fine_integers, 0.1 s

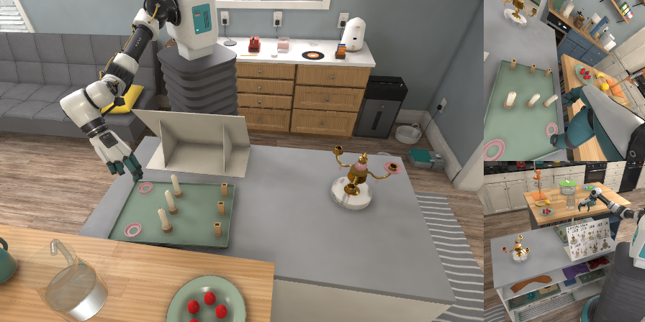R 517 -571 220, 0 -1 -100, 97 25 0, 68, tips 15 5 125, 24 88 126, 6 88 126, -10 40 66, -21 39 60. Base. Camera 1206 -649 798, -60 43 -68, 61 79 -3
51658,-57128,22019,19250,24791,-123,6819,1512,520,12451,2374,8841,12566,638,8836,12554,-963,3995,6597,-2114,3930,5961,0,0,0

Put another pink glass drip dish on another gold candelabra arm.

51271,-56924,21405,19041,24971,-122,6812,1518,526,12453,2374,8941,12566,638,8829,12556,-967,3988,6600,-2089,3932,5964,2,18,-3
